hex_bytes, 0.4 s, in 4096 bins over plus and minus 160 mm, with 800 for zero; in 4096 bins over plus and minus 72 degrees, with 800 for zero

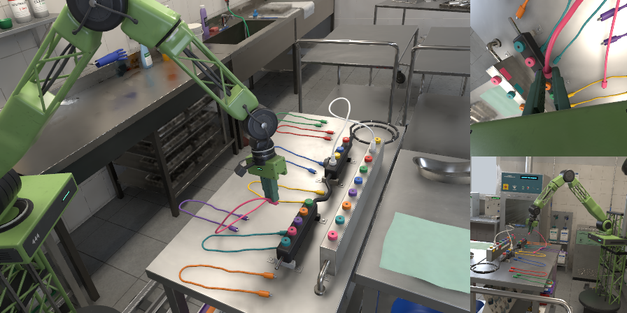R 27 679 821, 9 98 -19, -69 20 70, 14. Base. Camera 829, -6 53 85, 99 12 0

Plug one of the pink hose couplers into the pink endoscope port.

7376DA89084EA5A5B4FEF800800800
